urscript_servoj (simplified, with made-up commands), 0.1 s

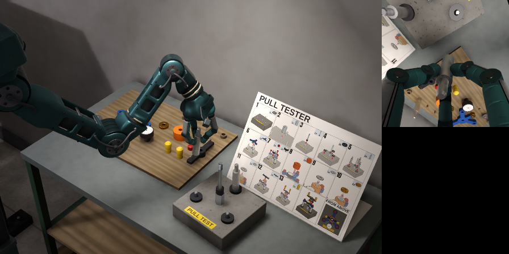R joints 29 39 102 -25 -106 -156, 488 -272 221, 0 0 -100, -39 92 0, 15, tips 0 -16 151, 14 8 151, -13 8 152. Torso joints 763. Base. Camera -565 -1063 1271, 63 49 -61, 61 -80 -1
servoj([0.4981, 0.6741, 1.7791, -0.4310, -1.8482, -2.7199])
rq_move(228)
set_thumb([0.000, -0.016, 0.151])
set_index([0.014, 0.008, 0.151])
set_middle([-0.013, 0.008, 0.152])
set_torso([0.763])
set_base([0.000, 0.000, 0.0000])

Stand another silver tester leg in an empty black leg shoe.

servoj([0.5826, 0.6139, 1.8235, -0.4627, -1.8490, -2.6800])
rq_move(253)
set_thumb([0.000, 0.004, 0.140])
set_index([-0.012, -0.008, 0.133])
set_middle([0.013, -0.007, 0.133])
set_base([0.000, 0.000, -0.0006])
